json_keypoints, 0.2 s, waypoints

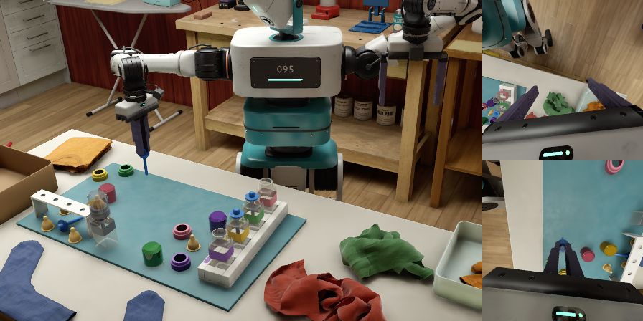R 245 -428 151, 0 -1 -100, 87 -49 0, 15. L 288 333 330, 0 0 -100, 0 100 0, 128. Base. Camera 1699 81 916, -87 -13 -48, -12 99 -5
{"right": {"points": [244.5, -427.4, 270.9, 229.5, -419.9, 150.8, 259.7, -436.8, 150.9]}, "left": {"points": [287.9, 332.9, 450.5, 287.9, 406.9, 330.5, 287.9, 258.9, 330.4]}, "base": [0.0, 0.0, 0.000]}

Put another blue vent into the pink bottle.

{"right": {"points": [262.7, -379.9, 281.9, 248.9, -372.4, 161.9, 276.3, -387.7, 161.9]}, "left": {"points": [287.9, 333.0, 450.7, 287.9, 407.0, 330.7, 287.9, 259.0, 330.7]}, "base": [-0.2, 0.0, 0.000]}
